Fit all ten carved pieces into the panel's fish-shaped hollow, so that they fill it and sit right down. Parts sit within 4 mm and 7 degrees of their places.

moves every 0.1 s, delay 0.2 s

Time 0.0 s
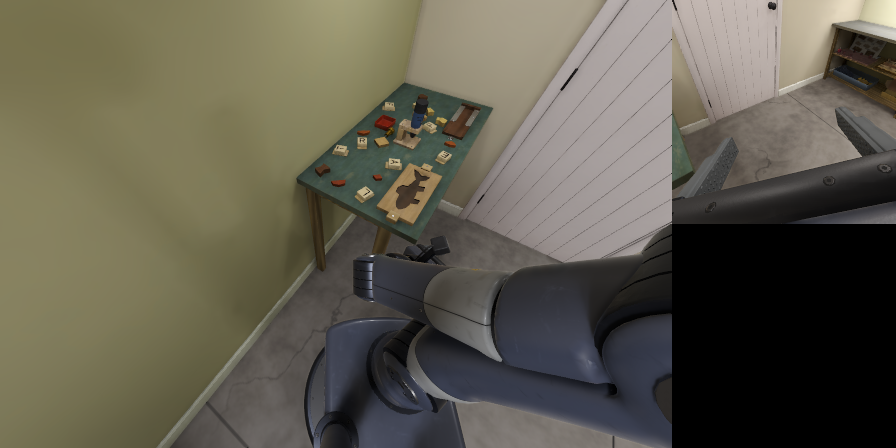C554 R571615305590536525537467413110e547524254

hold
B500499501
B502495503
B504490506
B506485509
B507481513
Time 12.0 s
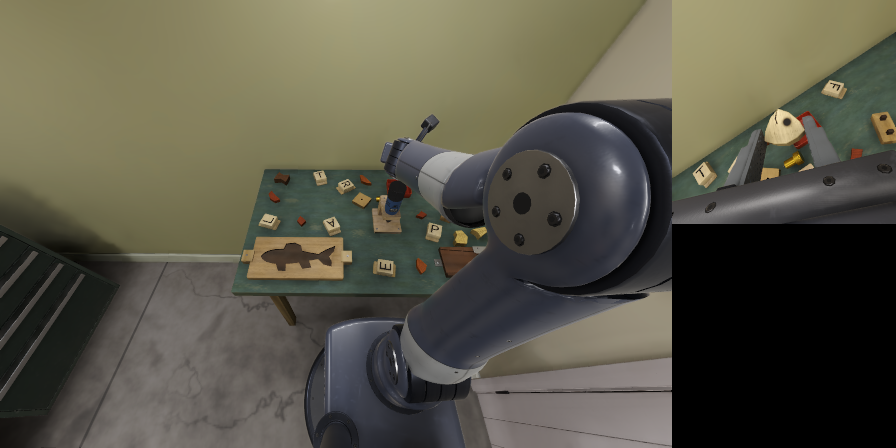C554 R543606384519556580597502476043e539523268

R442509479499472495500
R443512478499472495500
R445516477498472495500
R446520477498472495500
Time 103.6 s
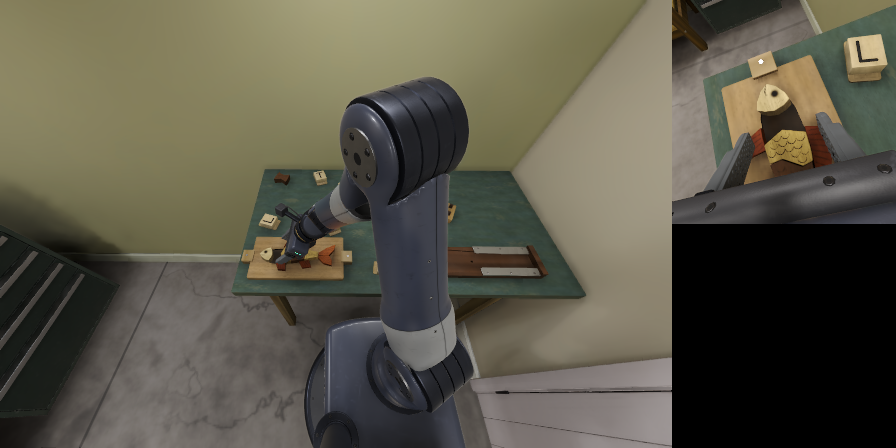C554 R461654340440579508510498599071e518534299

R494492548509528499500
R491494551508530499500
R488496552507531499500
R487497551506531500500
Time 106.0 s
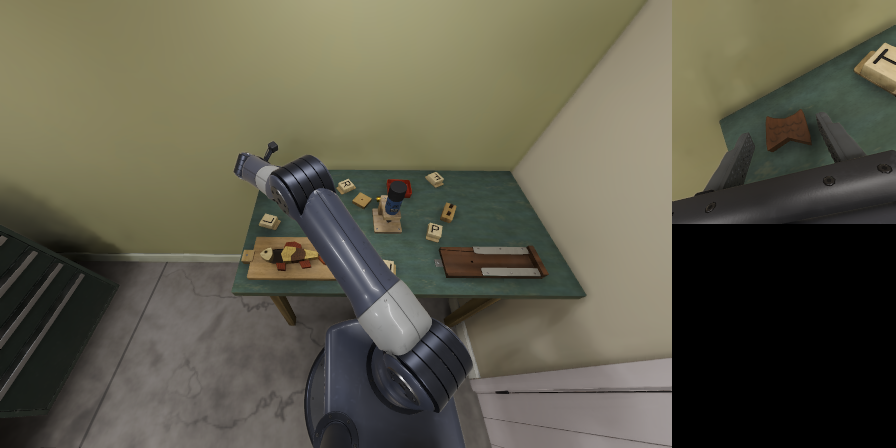C554 R447659423516573566597500476071e486578327

hold
hold
hold
hold
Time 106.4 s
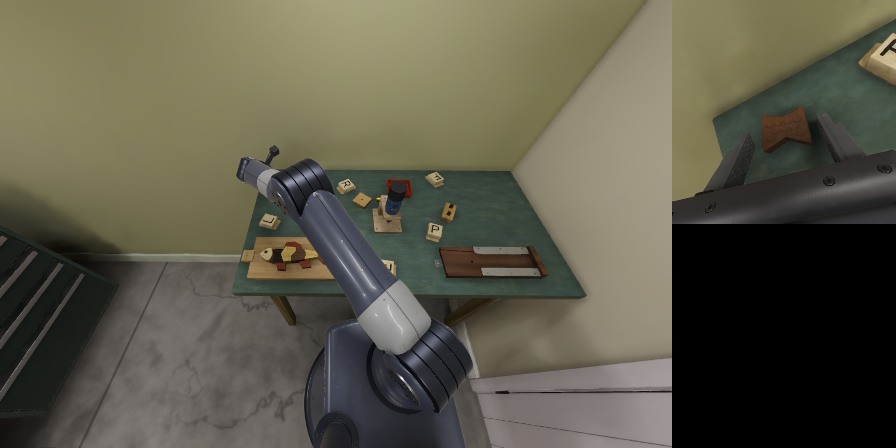C554 R447662423516573566597500476071e486580327

hold
hold
R501499498
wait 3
R501498499500500500467
hold
hold
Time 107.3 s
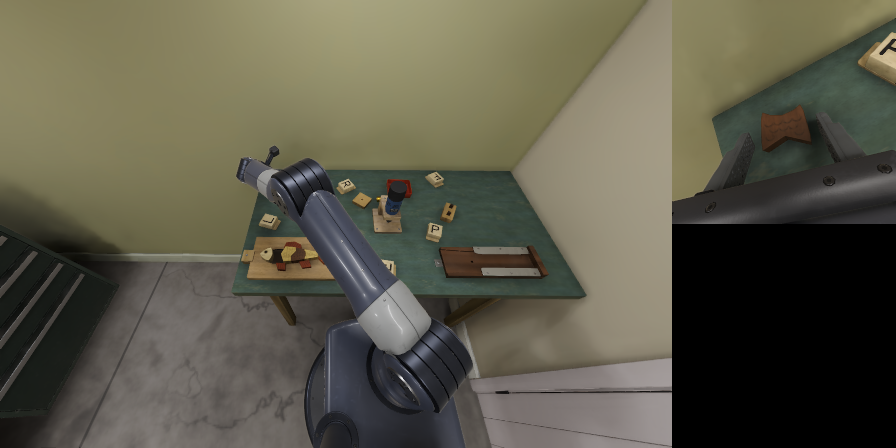C554 R447662423516573566597500476071e486579327

hold
hold
hold
hold
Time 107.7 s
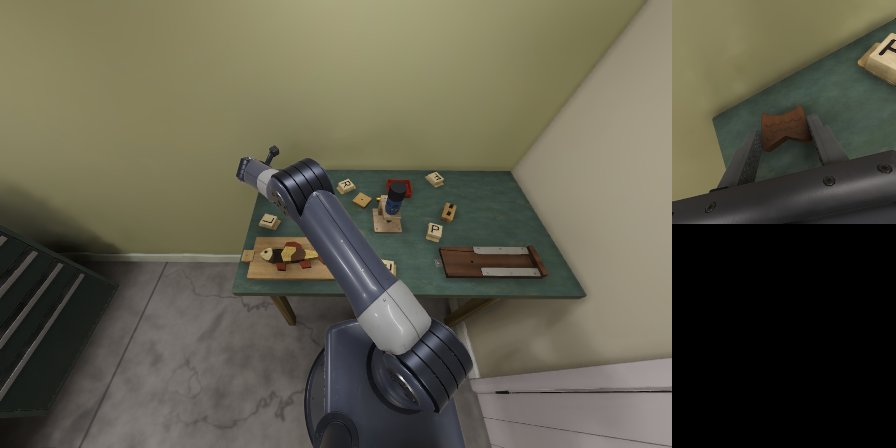C554 R447662423516573566597500476051e486579327

hold
R500492500
R500484498500499500500
R501480491500497500500
R502480482500494498500
R503480471501486495500
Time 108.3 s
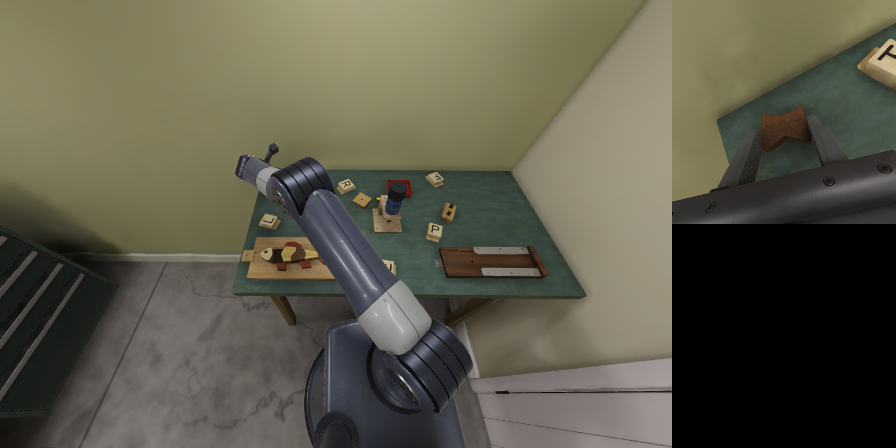C554 R447658422515573566597500477051e487575325

R503483463501478492500
R506485460501473492500
R508488459501472493500
R510491458501471494500
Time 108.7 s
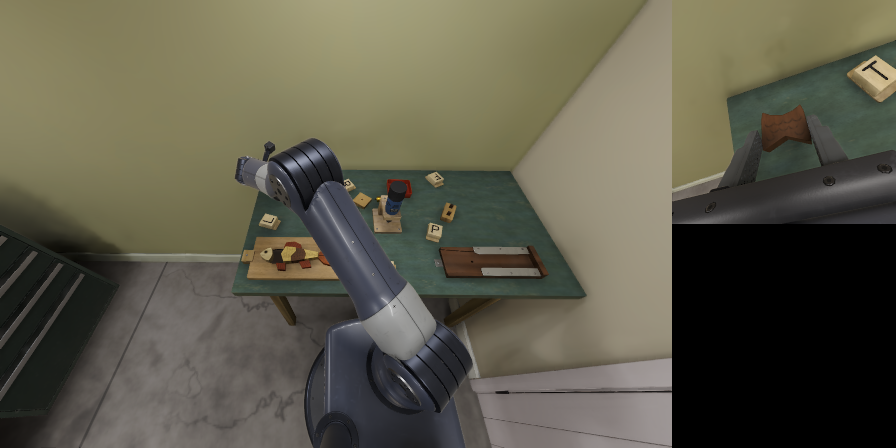C554 R448650409504571570600491503051e493557315

R511494457500470495500
R514496456499471496500
R514497455499471497500
R513498453498470499500
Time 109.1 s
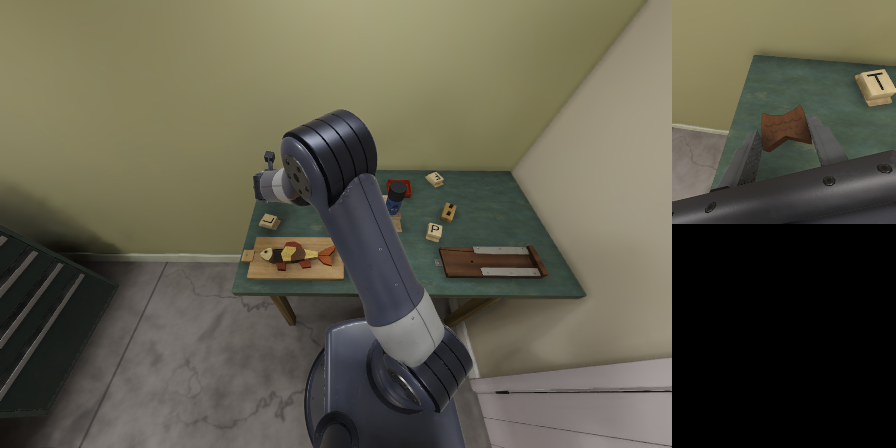C554 R452647391479571567588483545051e504543306

R513500453497470500500
R511502453497470501500
R509504453496470501500
R506504454495470502500
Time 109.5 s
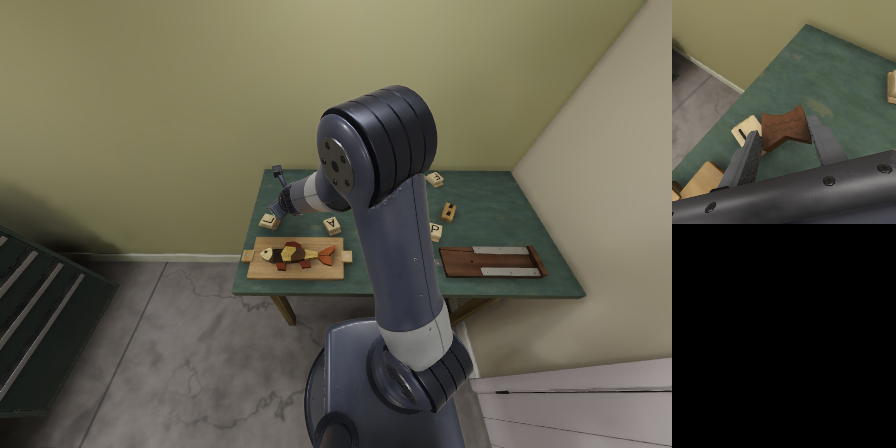C554 R457646370453573549558484580051e515535300

R503505455494470503500
R500506457494471503500
R498507461493475503500
R499508468494482501500
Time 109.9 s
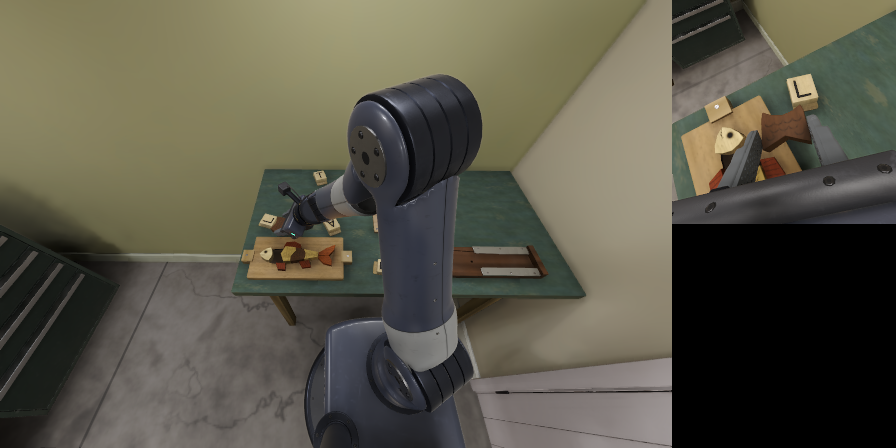C554 R459648350435574518517492598051e520534300

R499509476495489500500
R499506486
R500502496499499500500
hold
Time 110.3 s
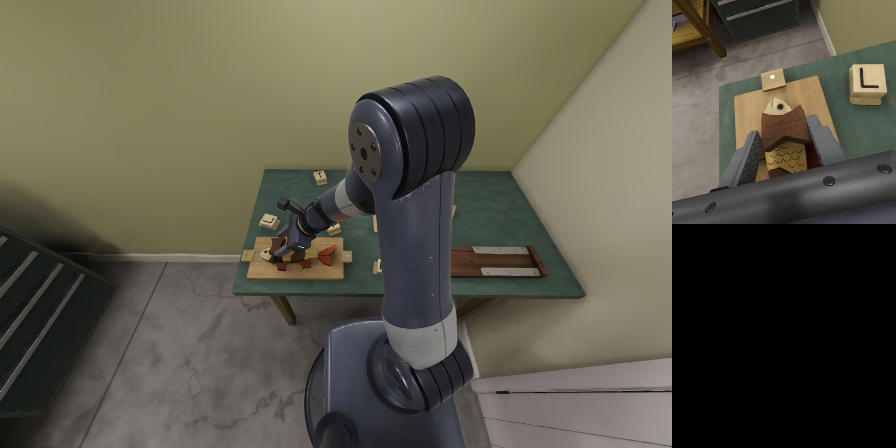C554 R458651337432573496494500600051e518535302

R501499501
hold
hold
R501500501
hold
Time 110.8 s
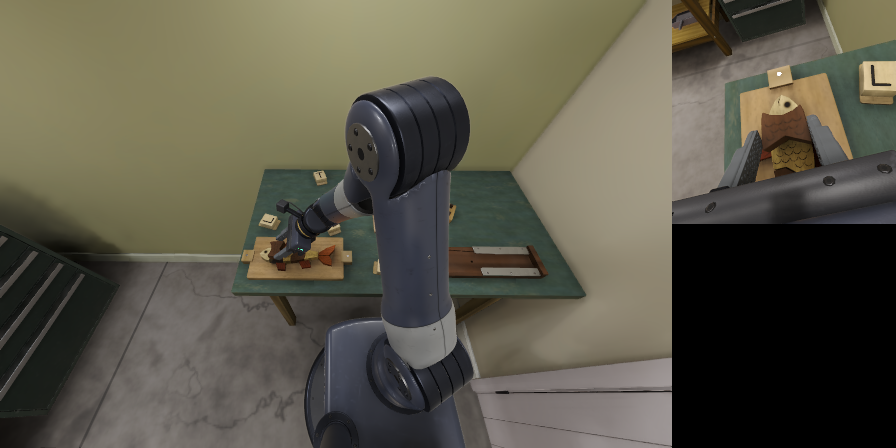C554 R458651336432573495493500600051e518535302

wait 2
R500500499
R498501498
R498502498
R500504499
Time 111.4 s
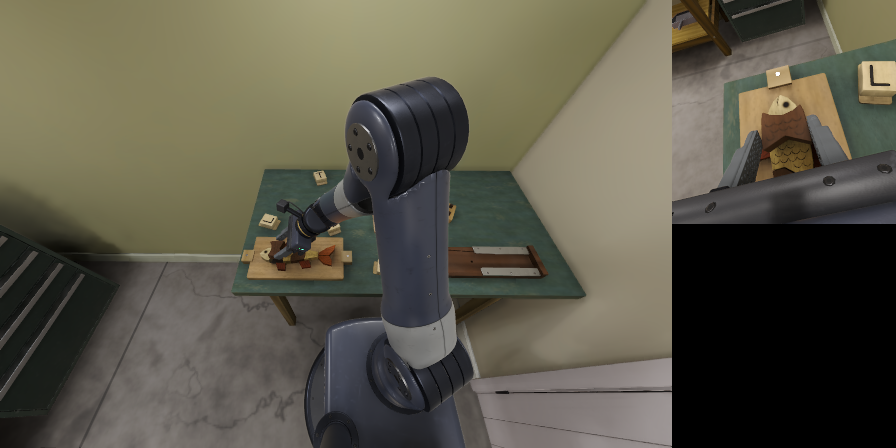C554 R458652337432573495494500600051e518535303

R501505499
R501505499
R501504500
R501504500
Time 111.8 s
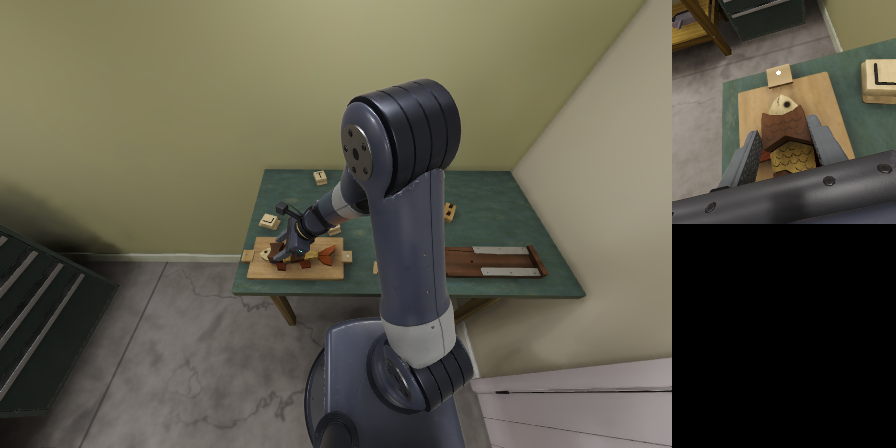C554 R458654336432573495494500600051e517537304

R501505499
R501505499
R501504499
R501504500
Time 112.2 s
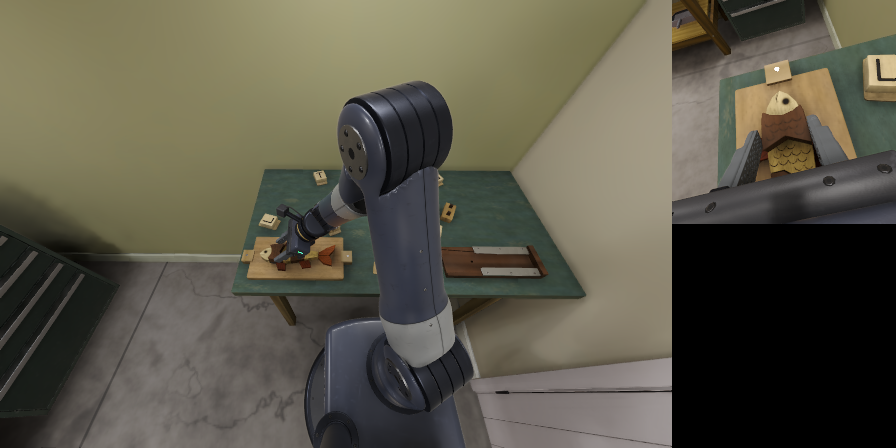C554 R458656336432573495494500600051e516538306

R501505500
R500505500
R500503499
hold
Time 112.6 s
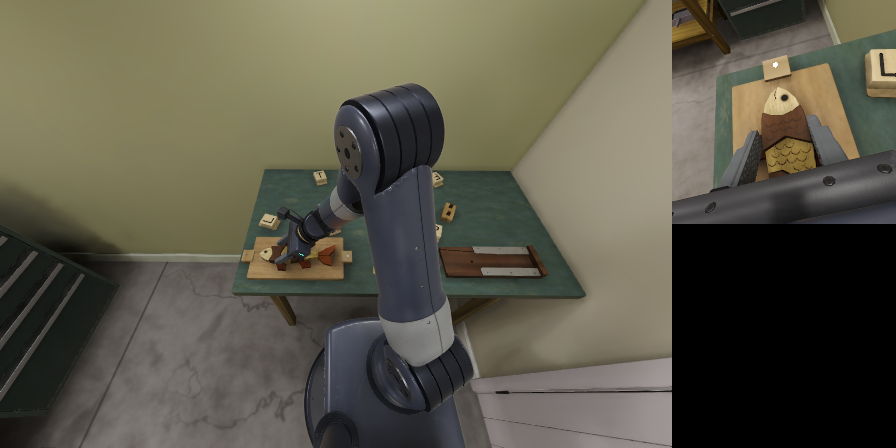C554 R458659336432573495494500600051e515539308

hold
R501501499500500500510
hold
hold
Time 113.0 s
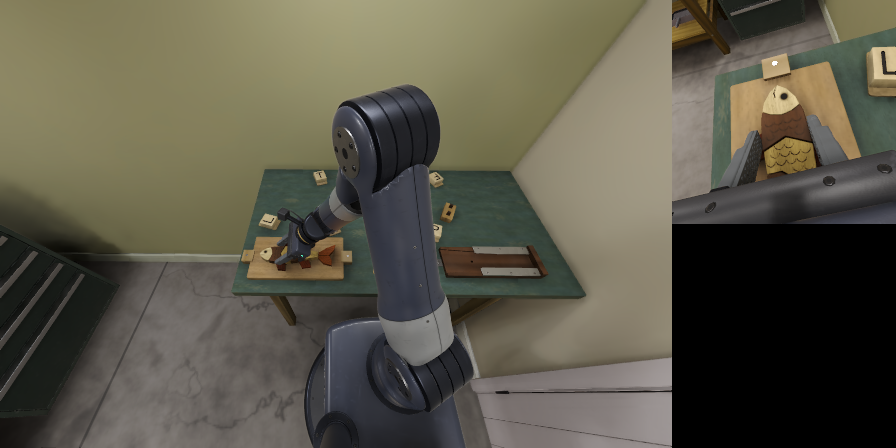C554 R458659336432573495494500600052e515539308

hold
hold
R501499500
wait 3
R500492499500500500540
R501484500500500500540
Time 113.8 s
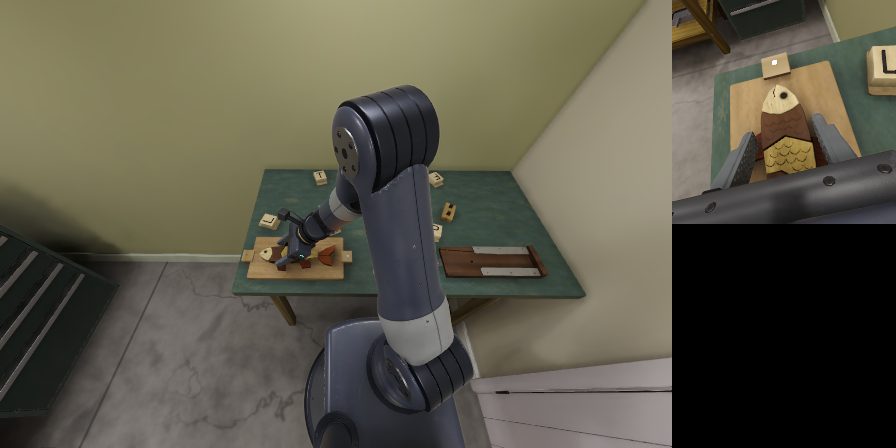C554 R458659336432573495494500600061e515540308

R505478501502497501540
R511475504503493502538
R521471510503487502500
R530471515502482500500
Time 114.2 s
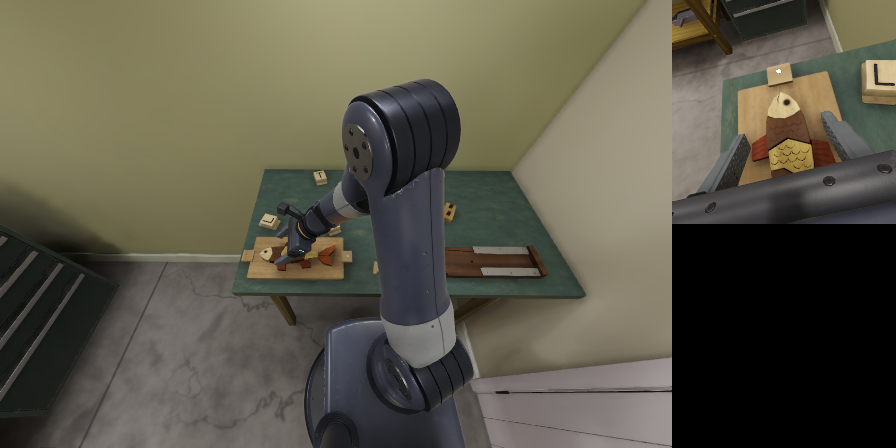C554 R460651337431573494489498599090e519535303

R537477518501480495500
R539485518500481492500
R533491514500487492500
R523495509500493495500
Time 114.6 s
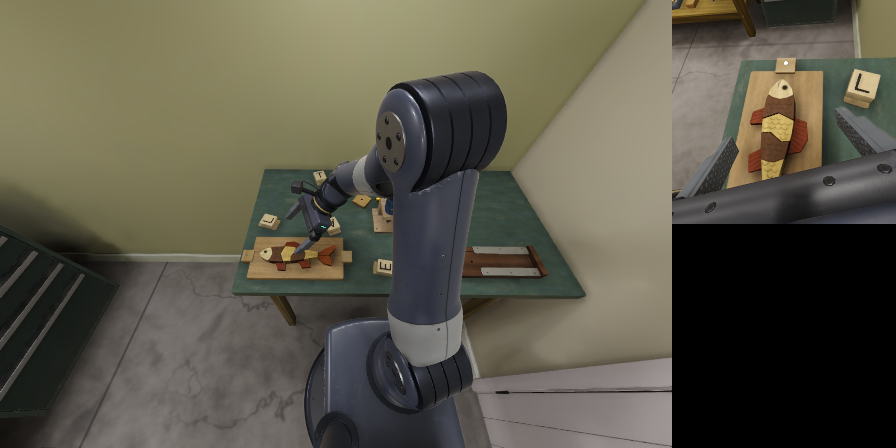C554 R474641345440576477461498592110e527534304

R511497504
hold
hold
hold
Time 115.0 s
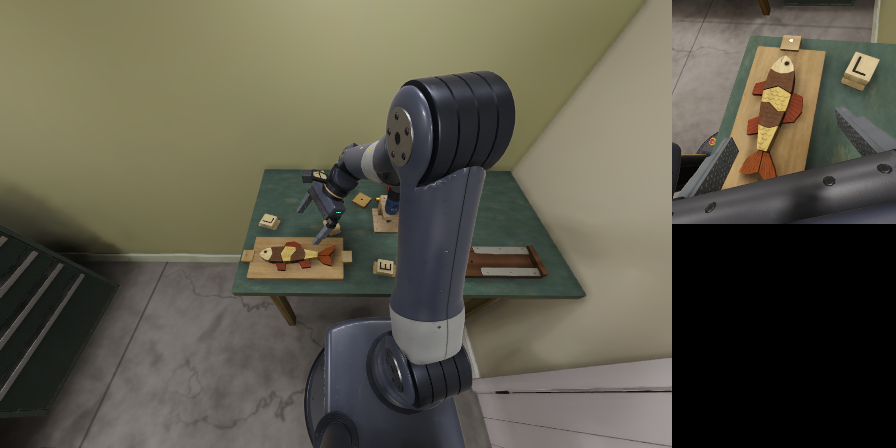C554 R480639347445579473456499590110e529534305

hold
hold
R500500499
hold
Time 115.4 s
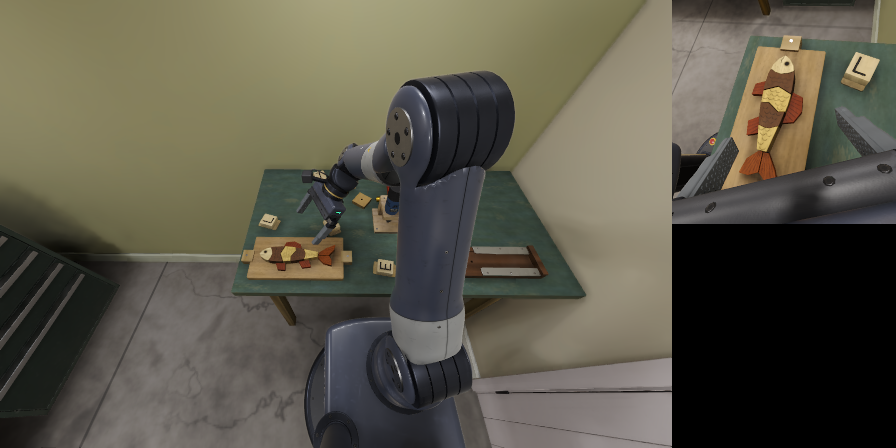C554 R480639347445579473456499590110e529534305

hold
hold
hold
hold
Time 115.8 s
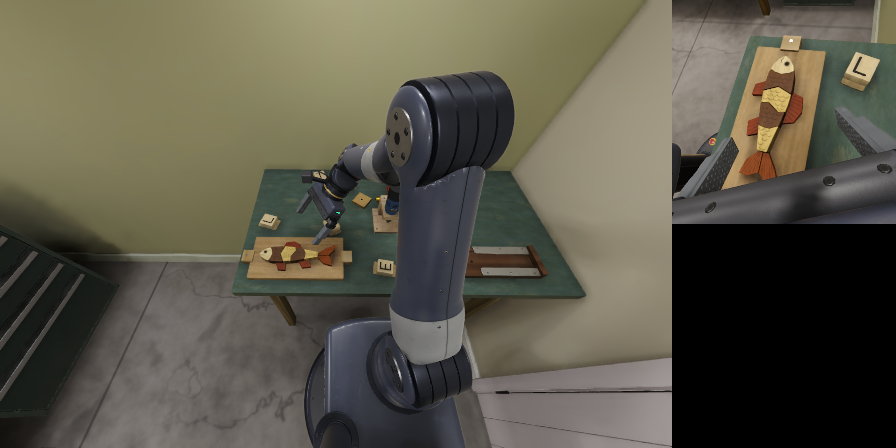C554 R480639347445579473456499590110e528534305

done
